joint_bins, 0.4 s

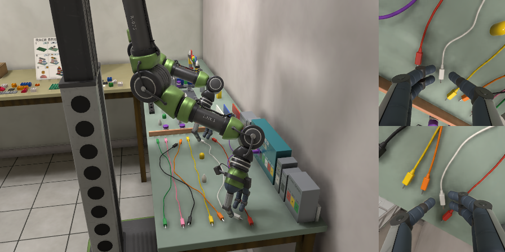R joints 27 0 71 -37 -89 -61, 341 -424 811, 0 0 -100, 75 66 0, 24, tips 0 -21 146, 12 20 146, -12 20 147. L joints -19 -1 72 30 -98 48, 343 70 812, 0 0 -100, -85 -53 0, 25, tips 0 22 146, 12 -20 147, -12 -20 147. Torso joints 816. Base. Camera 70 -1212 1508, 15 89 -44, 98 -17 -2

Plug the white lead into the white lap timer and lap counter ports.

128 131 119 128 133 132 50 128 128 128 128 128 128 128 128 128 128 131 118 128 134 124 50 128 128 128 128 128 128 128 128 128 128 128 128 128
